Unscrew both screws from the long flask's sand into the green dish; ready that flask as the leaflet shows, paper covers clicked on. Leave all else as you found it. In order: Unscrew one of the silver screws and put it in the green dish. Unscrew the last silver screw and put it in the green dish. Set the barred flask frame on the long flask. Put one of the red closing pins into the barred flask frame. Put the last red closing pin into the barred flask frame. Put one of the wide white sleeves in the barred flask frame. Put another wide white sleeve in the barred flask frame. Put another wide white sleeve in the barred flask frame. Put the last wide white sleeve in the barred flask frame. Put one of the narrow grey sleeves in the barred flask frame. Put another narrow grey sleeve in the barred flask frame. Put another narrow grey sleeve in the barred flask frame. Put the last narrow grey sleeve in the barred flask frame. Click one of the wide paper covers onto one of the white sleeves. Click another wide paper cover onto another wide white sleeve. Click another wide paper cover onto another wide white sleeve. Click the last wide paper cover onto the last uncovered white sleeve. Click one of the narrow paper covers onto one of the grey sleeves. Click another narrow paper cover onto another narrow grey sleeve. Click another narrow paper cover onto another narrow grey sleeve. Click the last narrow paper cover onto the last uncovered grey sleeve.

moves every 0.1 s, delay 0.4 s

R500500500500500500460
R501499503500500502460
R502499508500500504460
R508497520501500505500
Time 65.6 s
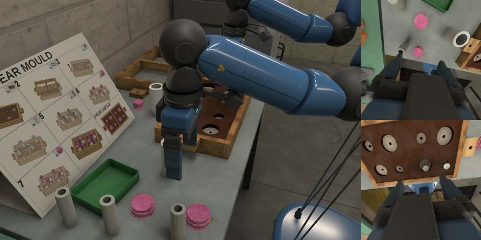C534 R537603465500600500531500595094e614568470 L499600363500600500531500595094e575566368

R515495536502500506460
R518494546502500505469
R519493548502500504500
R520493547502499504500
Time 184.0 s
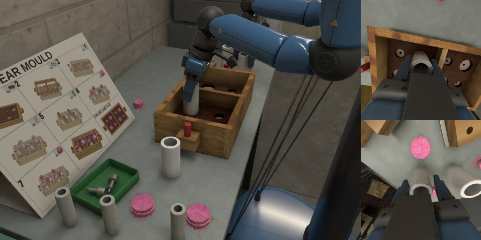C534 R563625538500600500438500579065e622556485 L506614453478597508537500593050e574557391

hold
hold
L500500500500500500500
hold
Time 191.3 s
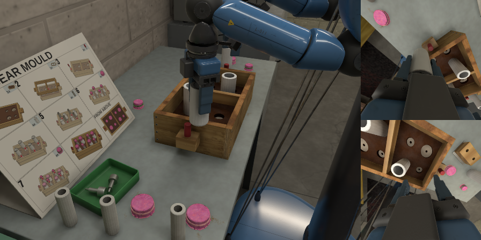C534 R540592491496600499480500598065e619557497 L511595408500600499463501593047e587555392

R508514552501509499500 L503535511500494500500
R507513553501510500500 L501524504500496500500
R507513553501510500500 L500512501
R507513553501510500500
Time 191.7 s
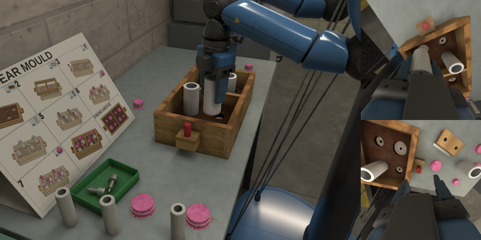C534 R543598514499600499495501600065e619557493 L520601425500600499443501582047e588555385

R507512551501510500500
R507511547501509500500
R506509537501506499500
R504506525501504499500
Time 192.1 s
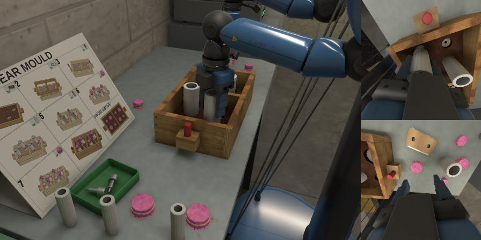C534 R546604537499600499510501599065e613557494 L520613428500600500438500578047e587555384

R501503512501502500500
hold
hold
R500502500
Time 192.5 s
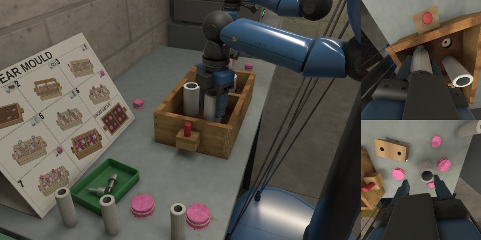C534 R549608557500600499523501597065e605557500 L520613428500600500438500578047e587555384

R500511500 L500502500
R500521501500501500500 L499505500
R500530501 L499509500
R500534500 L500512500
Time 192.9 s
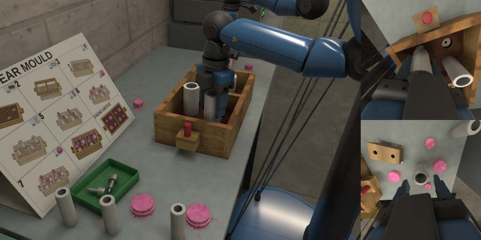C534 R550609560500600500524500597065e604557502 L521613428500600500438500578047e587555384

R500530499 L500513500
R500522500 L501511500
R500511500 L501506500
R500503500
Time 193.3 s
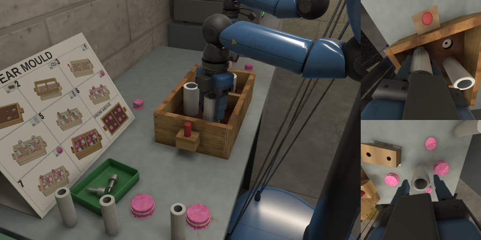C534 R550618560500600500525500597065e604557502 L520615428500600500438500578047e587555384

hold
hold
L500500500
hold
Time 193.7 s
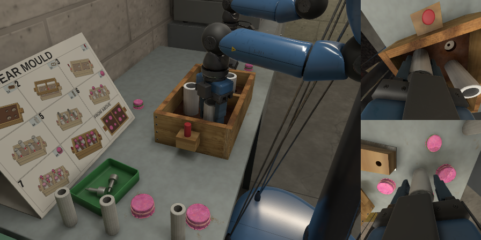C534 R550628560500600500525500597065e604557502 L520620428500600500438500578047e587555384

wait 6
R500500500500500500480 L500499500500500500512
L500500500
hold
hold
hold
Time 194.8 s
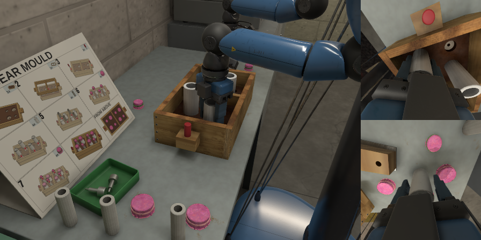C534 R550628560500600500525500597065e604557502 L520620428500600500438500578047e587555384

hold
hold
R500493499500499500497 L500493500
R499484496500497500500 L500483499500501500500
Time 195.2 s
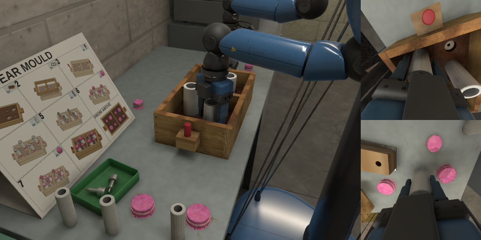C534 R550628560500600500525500597048e604557502 L520620428500600500438500578059e587555384

R495476488500494500500 L498469497501503501500
R491470478500491500500 L494457495501505502500
R489468469500488500500 L487454489500508502500
R487470464500486500500 L478457481500509502500
R485473461499485500500 L470468474500510502500
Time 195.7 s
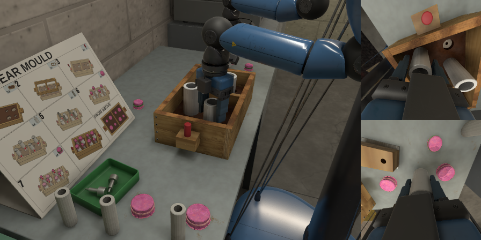C534 R549624559500600500522500598048e604557501 L520614428500600500439500579059e587555384

R484475460499485500500 L463481469500511503500
R484476460499485500500 L459493466499512503500
R484478459499485500500 L458502465499512503500
R484479458500485500500 L458507464499512504500
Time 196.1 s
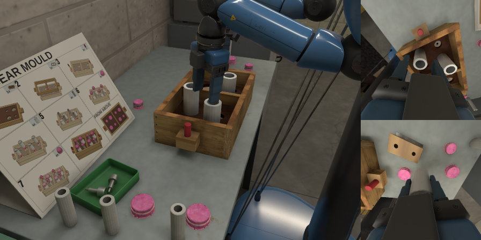C534 R544610545500600501503499600047e608557497 L513595421496600501449497586059e586555388

R483481457500485500500 L458508463499513504500
R483485456499484501500 L458509463499513504500
R482490455499484501500 L458509464499512504500
R482500456499485500500 L458509465499512504500
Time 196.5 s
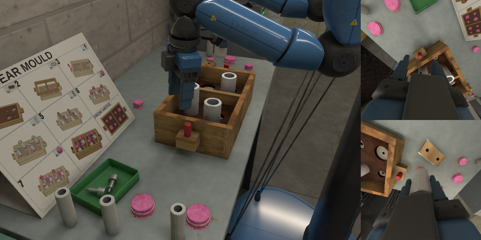C534 R537600527500600500480500598047e609557496 L495593407492600503465495594059e577557395

R483513458499485499500 L457509465498512504500
R487527467499486499500 L457509464498512504500
R492537479500489500500 L458509464499512504500
R496536488500492500500 L458509464498512505500
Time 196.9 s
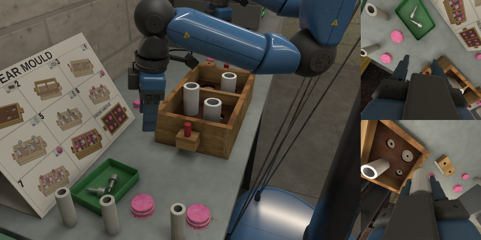C534 R529594507499600500457499590047e607557497 L477597391487599504484494599059e563557396

R498527495499495500500 L459509464498512505500
R499516499 L460511465498511504500
L461514467498511504500
L468515473498509504500
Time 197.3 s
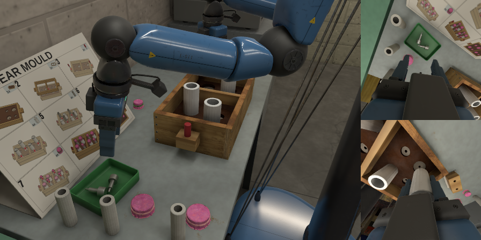C534 R524607495500600500441500581047e604557496 L458601375483598505503495600059e547555391

L479515482498506503500
L490511491499503502500
L497504498
hold
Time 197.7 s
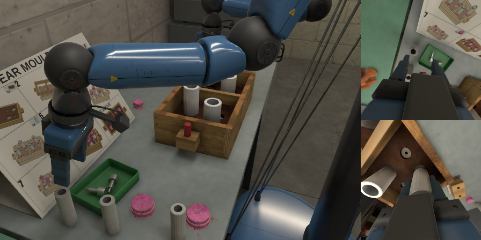C534 R524612494500600500438501579047e604557496 L441606360478597506520498598059e531548384

hold
R500500500 L500502500500500500487
R500502499 L499509500500501500500
R500505499 L499517500
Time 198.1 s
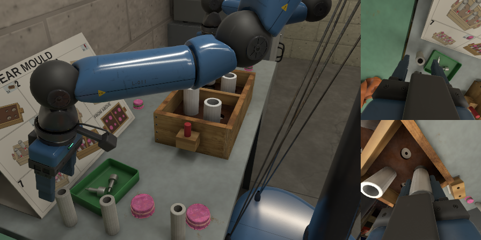C534 R524612494500600499438500579047e604557496 L437610357476597506524500597059e526545380

R501509500 L500524500
R501512500 L501527500
R501513500 L501524500
R500511500 L500517500
